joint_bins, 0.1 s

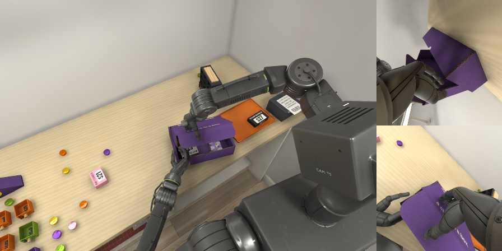R joints 109 4 -107 90 90 -69 78, 484 91 181, -29 -3 -96, 95 14 -29, 77, tips 13 -6 104, 17 84 105, 3 84 105, -10 84 102, -23 83 89. L joints -8 51 -25 122 29 4 -81, 476 164 99, 100 -6 3, 6 100 0, 13, tips 12 -25 104, 17 -51 105, 3 -52 104, -9 -50 101, -25 -53 92. Torso joints 738. Base. Camera 25 287 865, 57 -22 -79, -38 -92 -2

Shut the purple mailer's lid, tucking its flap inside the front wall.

128 128 128 128 128 128 128 243 128 128 128 128 128 128 128 128 128 128 128 128 128 128 128 126 140 132 127 134 131 137 61 128 128 128 128 128 128 128 128 128 128 128 128 128 128 128 128 128 128 128
